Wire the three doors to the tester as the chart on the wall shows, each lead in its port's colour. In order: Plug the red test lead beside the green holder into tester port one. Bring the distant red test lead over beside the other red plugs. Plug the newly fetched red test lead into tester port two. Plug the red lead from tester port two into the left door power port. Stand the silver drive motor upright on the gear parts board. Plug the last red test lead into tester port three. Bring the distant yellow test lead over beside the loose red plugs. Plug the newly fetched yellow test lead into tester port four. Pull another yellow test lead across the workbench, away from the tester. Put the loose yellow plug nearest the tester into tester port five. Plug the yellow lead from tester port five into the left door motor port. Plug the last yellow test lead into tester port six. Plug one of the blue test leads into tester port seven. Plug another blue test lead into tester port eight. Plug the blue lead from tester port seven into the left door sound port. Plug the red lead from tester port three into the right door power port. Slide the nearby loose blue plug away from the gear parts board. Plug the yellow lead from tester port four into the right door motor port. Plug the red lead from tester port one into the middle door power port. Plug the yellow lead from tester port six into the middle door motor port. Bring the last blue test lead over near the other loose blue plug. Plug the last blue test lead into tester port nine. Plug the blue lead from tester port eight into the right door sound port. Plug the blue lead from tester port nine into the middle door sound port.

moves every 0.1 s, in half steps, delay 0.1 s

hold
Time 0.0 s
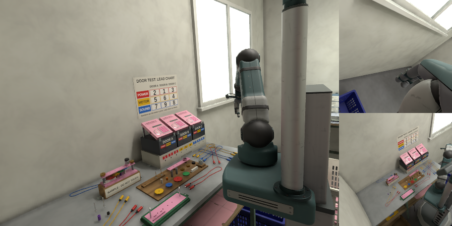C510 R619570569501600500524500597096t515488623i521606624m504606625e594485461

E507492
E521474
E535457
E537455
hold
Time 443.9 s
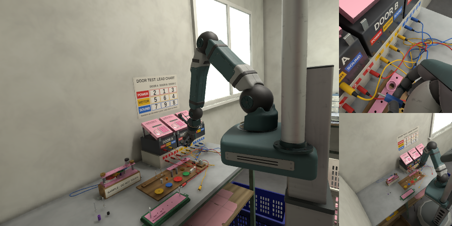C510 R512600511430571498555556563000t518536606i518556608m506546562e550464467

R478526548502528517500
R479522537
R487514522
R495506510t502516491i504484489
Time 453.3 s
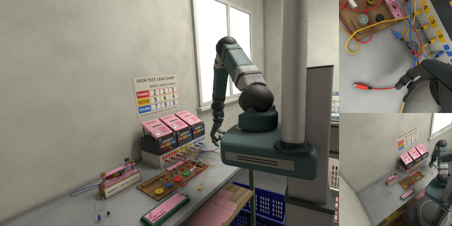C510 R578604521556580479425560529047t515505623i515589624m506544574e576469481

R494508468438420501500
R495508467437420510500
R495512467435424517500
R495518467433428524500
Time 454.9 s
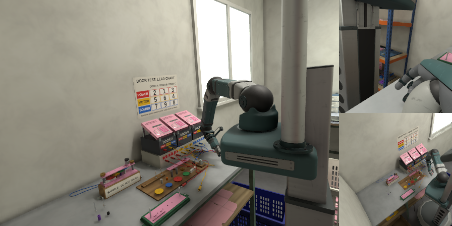C510 R574619504549579465463482409048t515504623i515589624m506544574e566512500

R467508486505480514500
R467514486505480514500
R481524490504488510500
R497530497
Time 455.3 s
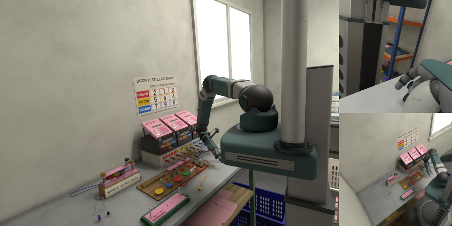C510 R568622501547584472475483405048t515504623i515589624m506544574e560510498

R517524498501504502500
R531512496501510502500
R543504497500514500500
R547502502500514500500t499500500
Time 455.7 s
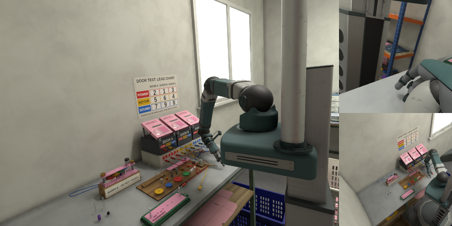C510 R575626501544584469468483407047t515505623i515589624m506544574e565512500

R545502509500514500500t498500500
R543502513500516500500
R543502519499514498500t499499500
R538502522498514501500
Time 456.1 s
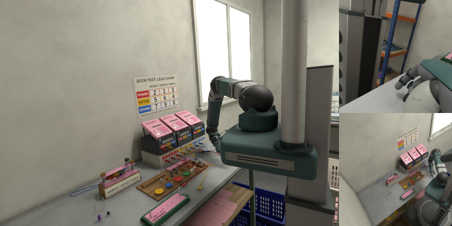C510 R582626503541585465459483410046t514506623i515589624m506544574e574513501

R531502521498510501500t500497500
R522502516500508500500t498497500
R511502509
Rt498497500
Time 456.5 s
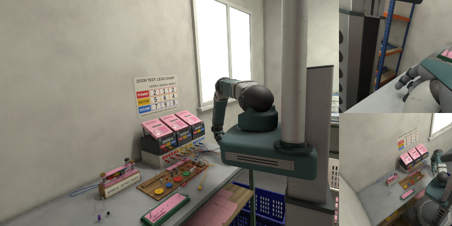C510 R587626507539585463454483413046t515506623i515589624m506544574e579514502

hold
Rt498496500
Ri500499499
R500494500t500504495i500490487
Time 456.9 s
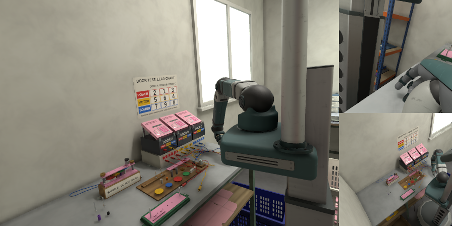C510 R587626507539585463454483413046t515505623i515589624m506544574e579514502

R500482503t501510487i501488484
R501478507500500500500t502511485i501490487
R499484514503502497500t501510488i501491494
R500494527505504496500t501510494i501491499
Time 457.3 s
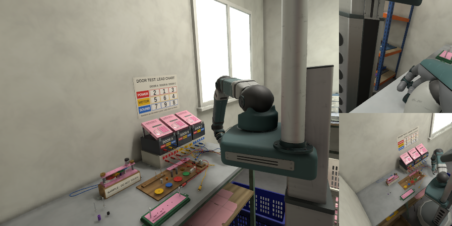C510 R587622509539585464453485413025t516518608i517573608m506544574e579512502

R500502540508506493500t501509498i501495500
R500506540508506493500t501508499i501495500
R499504533506504495500t500499500i500498499
R498506534506504495500t500504498i501491496m500500497
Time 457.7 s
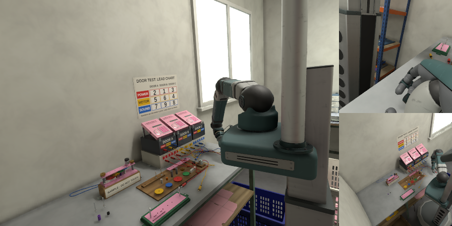C510 R587623517542585466450491414015t517525606i517567607m506544574e580515502

R498508544509506492500t500501500i500499500m499500500
R500510545509506492500t501503500m500500501
R500510540509506495500t500503499i500497500m500500501
R500506524507504496500t501510497i502490496m500500497
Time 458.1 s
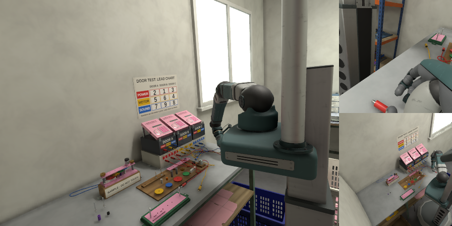C510 R588625525544584469446497416011t517528606i518565607m506543574e580521503

R499502511t500500501i500501501m500500501
Ri499505502m500500501
hold
hold
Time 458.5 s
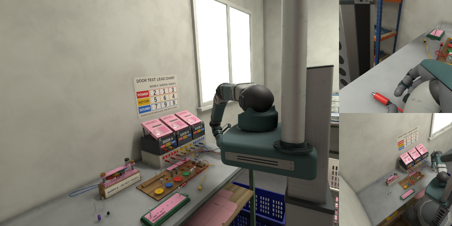C510 R588625526544584470445499416010t517529606i518565608m506543574e580522503

Rt500499500
Rt500500499i500499500
R503506492497502497500t500501500
R511514480495508494500
R515522474493510492500
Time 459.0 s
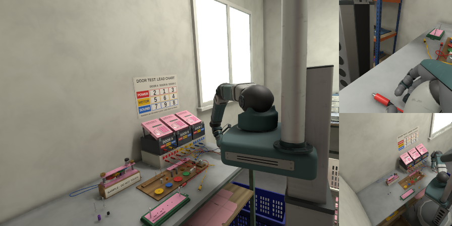C510 R589627523546583467442499418010t518529606i518565608m506543574e580523503

R511530480495508494500
R505530488
R502522493499502498500t500499500
R502510499
